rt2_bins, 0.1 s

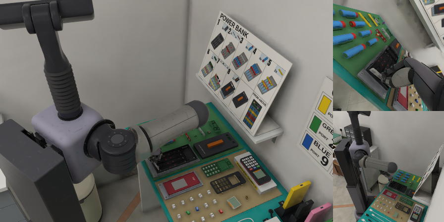R 320 -67 48, 5 -4 -100, 86 -50 6, 0, tips 12 33 104, 20 41 105, 4 43 105, -9 36 47. Base. Camera -285 -596 1052, 59 45 -67, 61 -79 0

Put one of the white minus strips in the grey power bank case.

0 129 128 127 127 129 124 255 128 128 128 128 128 128 128 128 128 128 128 128 128 128 128
